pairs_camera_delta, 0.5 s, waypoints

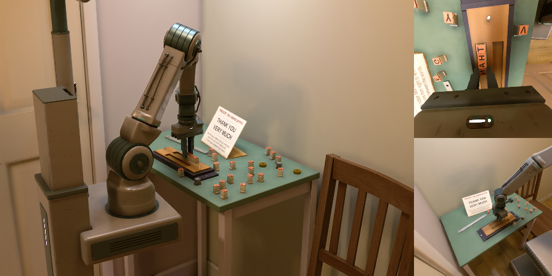R -72 59 2181, 1 94 34, -81 21 -56, 15. Base. Camera 843, 0 -94 -34

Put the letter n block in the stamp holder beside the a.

position x=+1 y=+0 z=+0 rotation rx=-0.3 ry=-0.3 rz=-0.1 grip=+13 | base forward=+0 left=+0 turn_left=+0.0
